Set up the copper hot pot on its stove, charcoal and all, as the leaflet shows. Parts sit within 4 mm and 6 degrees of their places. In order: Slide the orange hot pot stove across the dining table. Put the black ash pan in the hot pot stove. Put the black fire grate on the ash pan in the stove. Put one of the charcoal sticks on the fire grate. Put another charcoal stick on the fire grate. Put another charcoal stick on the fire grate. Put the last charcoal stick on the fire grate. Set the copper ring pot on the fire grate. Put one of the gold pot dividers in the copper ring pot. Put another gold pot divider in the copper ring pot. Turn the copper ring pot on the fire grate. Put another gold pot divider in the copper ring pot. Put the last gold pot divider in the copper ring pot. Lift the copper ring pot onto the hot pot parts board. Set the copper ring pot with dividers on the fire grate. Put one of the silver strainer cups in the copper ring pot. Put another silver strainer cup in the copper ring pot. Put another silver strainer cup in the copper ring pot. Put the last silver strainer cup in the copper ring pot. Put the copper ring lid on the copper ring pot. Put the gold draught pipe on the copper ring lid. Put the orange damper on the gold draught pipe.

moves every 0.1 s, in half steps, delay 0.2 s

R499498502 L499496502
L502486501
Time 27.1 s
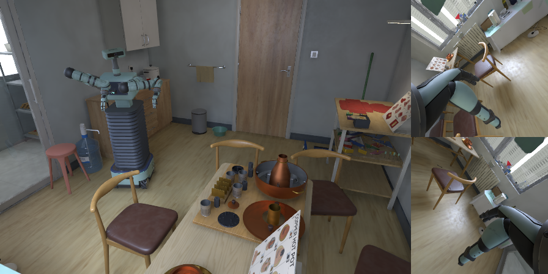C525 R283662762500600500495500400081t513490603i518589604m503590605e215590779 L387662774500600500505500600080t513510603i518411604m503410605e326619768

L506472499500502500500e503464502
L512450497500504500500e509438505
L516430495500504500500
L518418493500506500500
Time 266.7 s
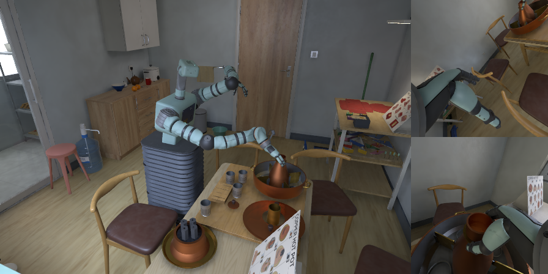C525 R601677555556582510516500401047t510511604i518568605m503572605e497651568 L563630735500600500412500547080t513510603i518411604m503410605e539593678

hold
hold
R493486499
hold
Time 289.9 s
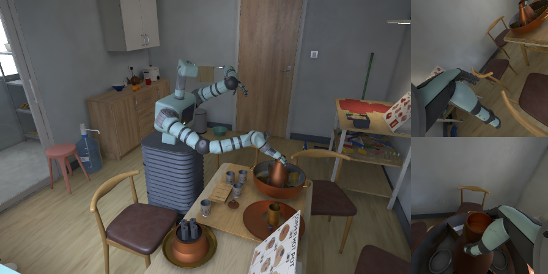C525 R600677555549582530553500415050t513508604i518570605m503572605e492655562 L563630735500600500412500547080t513510603i518411604m503410605e539593678

Rt502533492i499482497m500490498
Rt504544486i499473494m500484497
hold
Rt504543485i500472493m500482496
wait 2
R497492500
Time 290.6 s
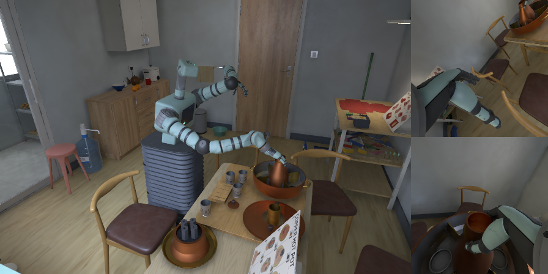C525 R600677555549582530553500415047t513511604i517569605m503572605e492655562 L563630735500600500412500547080t513510603i518411604m503410605e539593678

R496486499
R496478499
R492468497498500499500
R485454493498502499500
R477442490500506497500
R468428485500508497500
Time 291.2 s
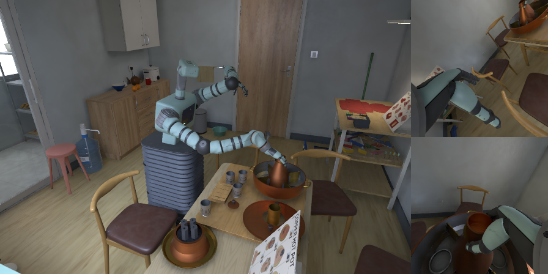C525 R600675554548582530552500414047t509511604i517569605m503572605e492654561 L563630734500600500412500547080t513510603i518411604m503410605e539593678

R462426481498510499500
R455434473500512500500
R449444465500516500500
R442446457500520500500
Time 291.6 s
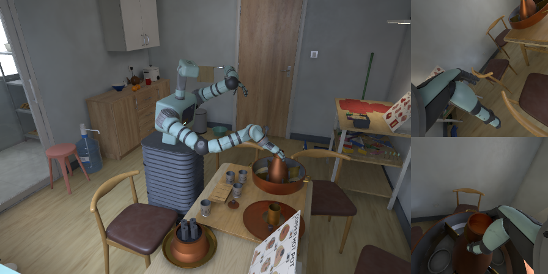C525 R594664550551582527546500411047t509511604i517569605m503572605e488653557 L563630735500600500412500547080t513510603i518411604m503410605e539592678

R437448454500522500500
R431454452497524500500e469498471
R425458450497526500500e468498470
R422462444499528502500e465500473
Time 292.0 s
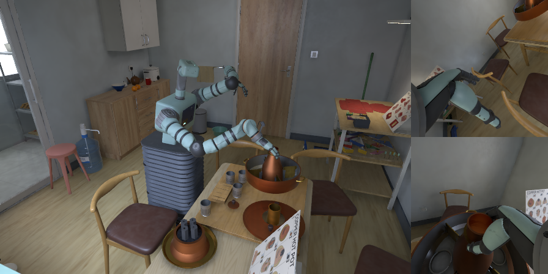C525 R582656540555582519532501405047t509511604i517569605m503572605e482653550 L563630734500600500412500547080t513510603i518411604m503410605e539592678

R423466443500528500500e464498475
R423468443500528500500e466498476
R422468444499528502500e466498479
R422468444499528502500e466498479
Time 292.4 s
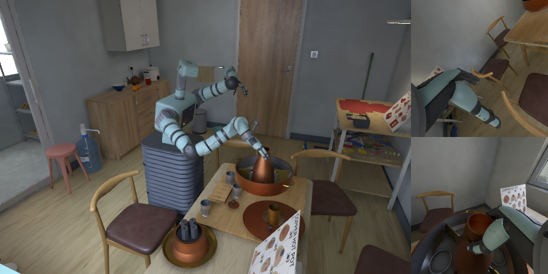C525 R565651525558581506509501400047t509511604i517569605m503572605e473654544 L563629734500600500412500547080t513510603i518411604m503410605e539593678

R422468444499528502500e468496480
R422470444499528502500e468496483
R422468444499528502500e469492484
R422468444499530502500e469490484
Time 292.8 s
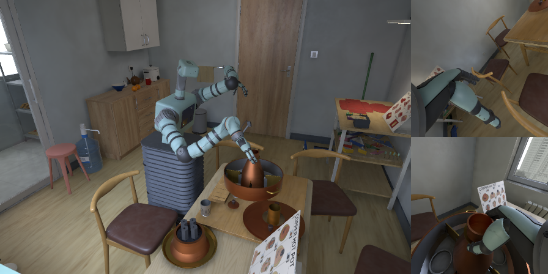C525 R549647511558582494489501401047t509511604i517569605m503572605e464654539 L563629734500600500412500547080t513510603i518411604m503410605e539593678

R423468446499530502500e473490486
R422468447499528502500e473490486
R420468446499528502500e471490488
R422470444499530502500e473488489
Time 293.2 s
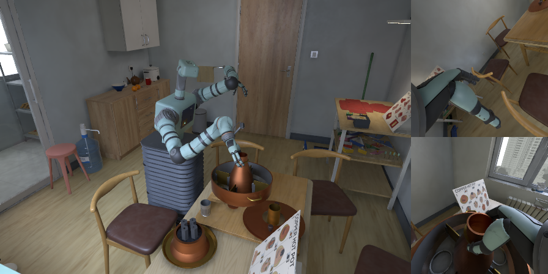C525 R535644499555582484470501404047t509511604i517569605m503572605e457653536 L563629734500600500412500547080t513510603i518411604m503410605e539593678

R423468446499530502500e476484489
R422470447499528502500e476486489
R422468447499528502500e475484490
R422468444499530502500e479480491
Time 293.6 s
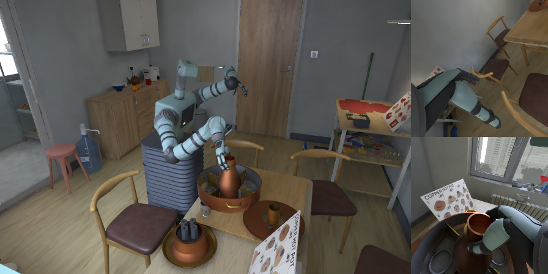C525 R517640484550582472449501414047t509511604i517569605m503572605e450651533 L563630734500600500412500547080t513510603i518411604m503410605e539593678

R422468447499530502500e479478491
R424470448499528502500e481478492
R427472451499528502500e482476494
R430476453499526502500e482474494
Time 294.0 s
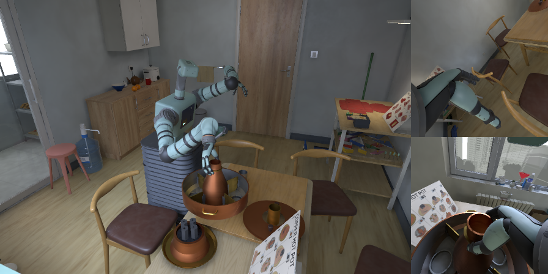C525 R501637470543582462432501427047t509511604i517569605m503572605e445647531 L563629734500600500412500547080t513510603i518411604m503410605e539593678

R435482460497524500500e482478494
R440488463496522502500e484482495
R445496467499520502500e484486498
R456502476499518502500e490492500
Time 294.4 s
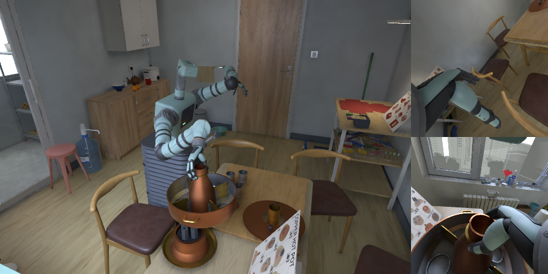C525 R489637460536582455421501439047t507511604i516569605m504572605e440643530 L563629734500600500412500547080t513510603i518411604m503410605e540593678

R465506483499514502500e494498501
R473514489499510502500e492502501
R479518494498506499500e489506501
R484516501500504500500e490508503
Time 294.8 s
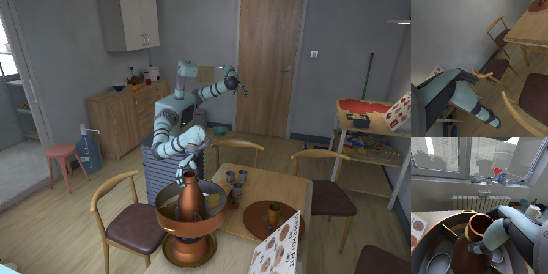C525 R480642452529582451414500449047t508511604i516569605m504571605e437643529 L563629734500600501412500547080t513510603i518411604m503410605e540593679

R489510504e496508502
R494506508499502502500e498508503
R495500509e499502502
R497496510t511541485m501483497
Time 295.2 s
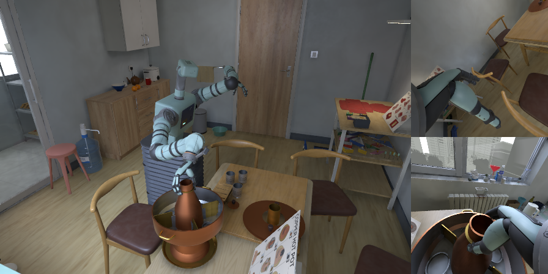C525 R478649451528582450413500450045t505513604i518569605m503571605e435645530 L563629734500600501412500547080t513510603i518411604m503410605e540593679

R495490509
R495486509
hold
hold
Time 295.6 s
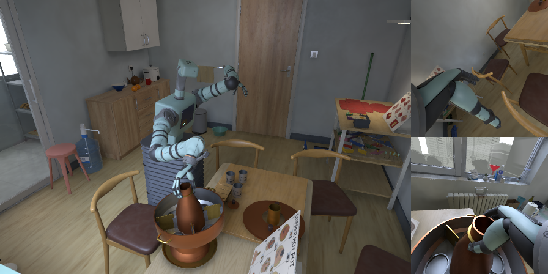C525 R478651451528582450413499451044t505514604i519568605m502571605e435646530 L563629734500600500412500547080t513510603i518411604m503410605e540593679

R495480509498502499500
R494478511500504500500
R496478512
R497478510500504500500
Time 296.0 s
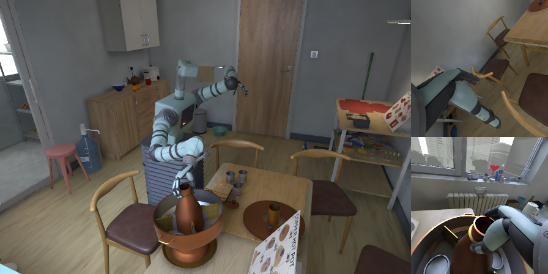C525 R477650451527582450412499452044t504514603i519568605m502571606e435646530 L563629734500600501412500547080t513510603i518411604m503410605e540593679

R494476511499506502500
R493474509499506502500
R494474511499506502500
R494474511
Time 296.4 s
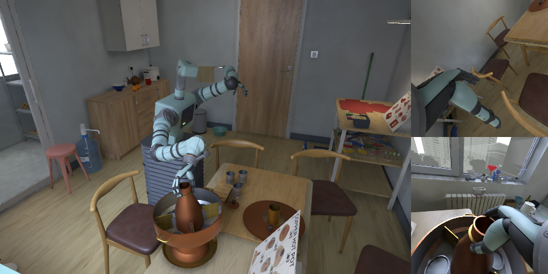C525 R477649451524582448411498455044t504514603i519568605m502571606e437645530 L563629734500600501412500547080t513510603i518411604m503410605e540593679

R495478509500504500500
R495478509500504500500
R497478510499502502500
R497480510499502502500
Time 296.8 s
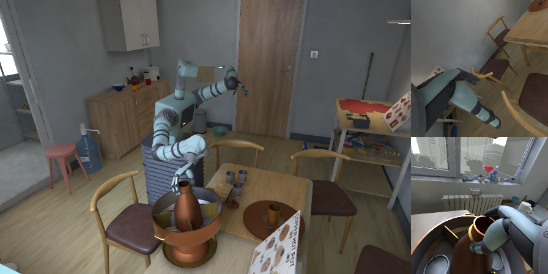C525 R477647451522582448409498458044t504514603i519568605m502571606e438645530 L563629734500600501412500547080t513510603i518411604m503410605e540593679

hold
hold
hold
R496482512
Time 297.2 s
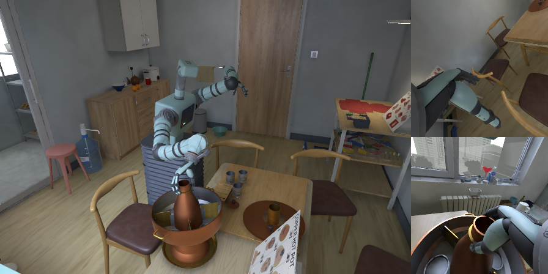C525 R477647451521582447409497459044t504514603i519568605m502571606e439645530 L563629734500600501412500547080t513510603i518411604m503410605e540593679

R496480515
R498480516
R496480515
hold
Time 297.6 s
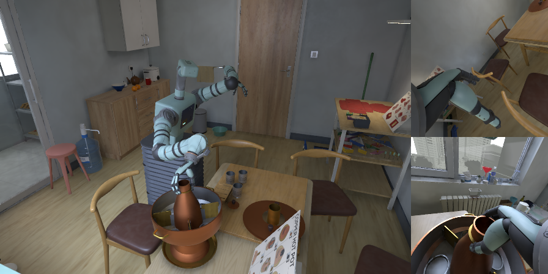C525 R477646452521582447409497459044t504514603i519568605m502571606e439645530 L563629734500600501412500547080t513510603i518411604m503410605e540593679

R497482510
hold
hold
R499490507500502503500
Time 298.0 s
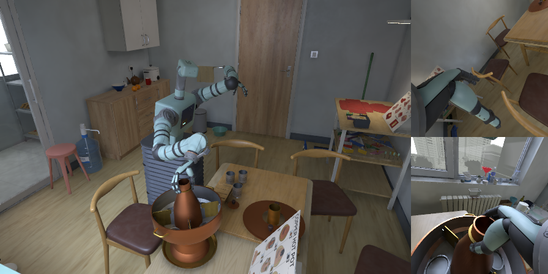C525 R477646452521582447409497459044t504514603i519568605m502571606e439645530 L563629734500600501412500547080t513510603i518411604m503410605e540593679

R504500505499502504500
R505508506499502504500
R501512508
R497514510
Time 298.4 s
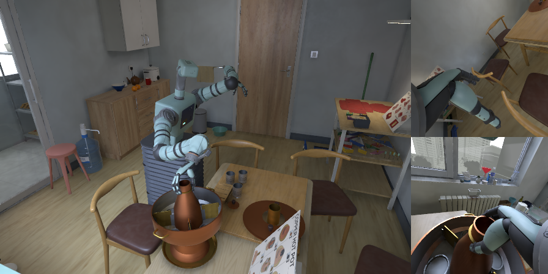C525 R478650451518583447408494460044t504514603i519568605m502571606e440646530 L563629734500600501412500547080t513510603i518411604m503410605e540593679

R497514510
R497512510
R495508509
R495498509
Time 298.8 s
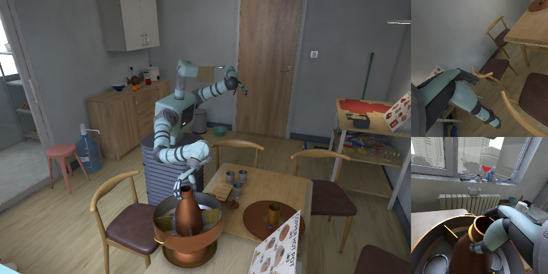C525 R478656451518583447408494460044t505514604i519568605m502571606e439649531 L562629734500600501412500547080t513510603i518411604m503410605e540593679

hold
hold
hold
hold
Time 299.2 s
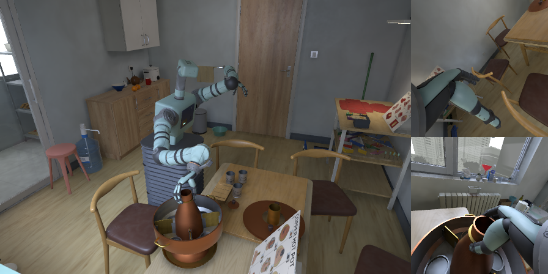C525 R478658451518583447408494460044t505514604i519568605m502571606e439650531 L563629734500600501412500547080t513510603i518411604m503410605e540593679

hold
R498482509
hold
hold
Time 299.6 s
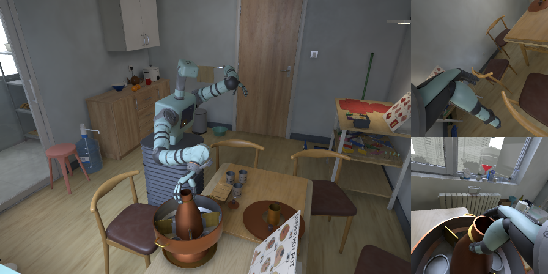C525 R478658451518583447408494460044t505514604i519568605m502571606e439650531 L563629734500600501412500547080t513510603i518411604m503410605e540593679

R497490510498500503500
R499496512
R497494510498502503500
R497490510
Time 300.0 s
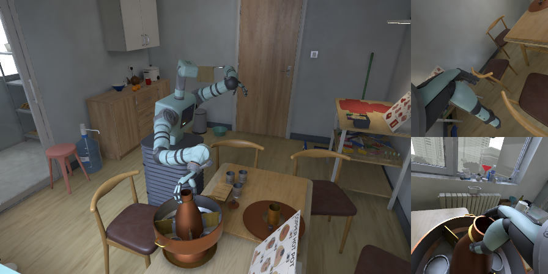C525 R478659452517582446409493460044t505514604i519568605m502571606e439651531 L563629734500600501412500547080t513510603i518411604m503410605e540593679

R497486510500500500500
hold
R497484508
R497474508e510500503
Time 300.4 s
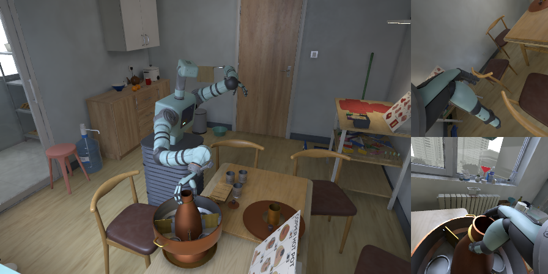C525 R478660452516582445408492461044t506514604i519568605m502571606e439651531 L563629734500600500412500547080t513510603i518411604m503410605e540593678

R495464509498498499500e515506504
R497466510
hold
hold
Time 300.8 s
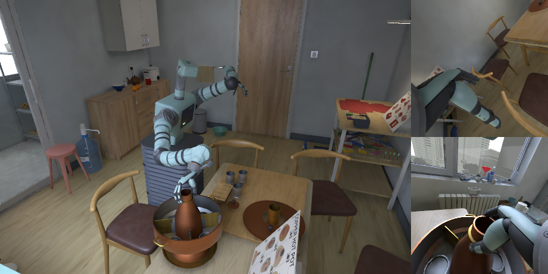C525 R478657452517582446409492460044t506514604i519568605m502571606e440652532 L563629734500600501412500547080t513510603i518411604m503410605e540593679

hold
hold
hold
R502484504505500504500
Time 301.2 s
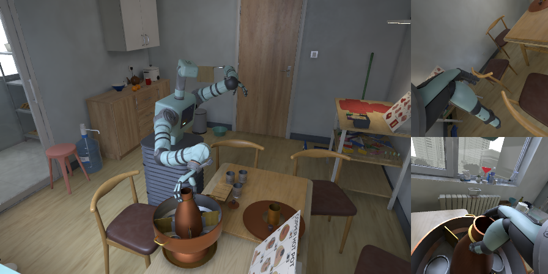C525 R478657452517582445409492460044t505514604i519568605m502571606e440652532 L563629734500600501412500547080t513510603i518411604m503410605e540593679

R505488496508498506500
R504492498506498505500
R501496506
R498498509
